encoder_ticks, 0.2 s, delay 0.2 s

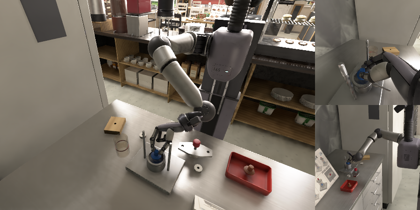R joints 100 18 58 93 48 94 11, 598 -88 85, 77 -1 -64, -1 -100 0, 8, tips 12 26 105, 20 47 105, 5 46 105, -8 36 47. Torso joints 781. Base. Camera 888 68 510, -71 -38 -59, -48 87 2
3187,2250,2706,3107,2597,3120,2173,8,12,26,105,20,47,105,5,46,105,-8,36,47,781,0,0,2048

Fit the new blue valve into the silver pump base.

3177,2245,2701,3100,2591,3115,2180,0,13,34,102,19,41,103,5,44,104,-8,35,47,781,0,0,2048
